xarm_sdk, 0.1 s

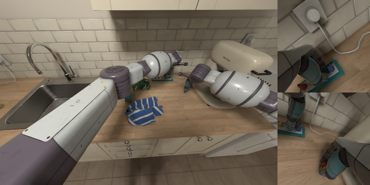R 714 -442 932, 0 0 -100, 79 -61 0, 14, tips 22 37 154, 30 71 155, 5 71 155. L 889 -328 947, 1 0 -100, -99 13 -1, 12, tips 22 -42 153, 30 -73 154, 6 -76 154. Base. Head -5 45. Camera 195 -7 1449, 70 -6 -71, -9 -100 0
right.set_servo_cartesian([714.4, -442.0, 932.0, -179.8, -0.1, 52.6])
right.set_gripper_position(100)
right.move_thumb(21.6, 36.5, 153.6)
right.move_index(30.2, 70.9, 155.2)
right.move_middle(5.4, 71.1, 155.2)
left.set_servo_cartesian([889.2, -328.3, 946.8, -179.4, 0.0, -97.6])
left.set_gripper_position(85)
left.move_thumb(22.4, -42.0, 153.0)
left.move_index(30.2, -72.7, 154.2)
left.move_middle(6.1, -75.8, 154.4)
base.move(0.0, 0.0, 0.0)
head.move(-4.9, 45.0)

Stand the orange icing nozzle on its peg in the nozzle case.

right.set_servo_cartesian([714.6, -442.1, 931.5, -179.8, -0.1, 52.6])
right.set_gripper_position(0)
right.move_thumb(22.6, 49.3, 150.6)
right.move_index(29.2, 65.5, 152.8)
right.move_middle(6.4, 68.9, 153.5)
left.set_servo_cartesian([889.4, -328.3, 946.2, -179.5, 0.0, -97.5])
left.set_gripper_position(3)
left.move_thumb(22.9, -47.5, 152.0)
left.move_index(30.2, -69.2, 153.2)
left.move_middle(6.1, -74.3, 153.9)
base.move(0.0, -0.1, 0.0)
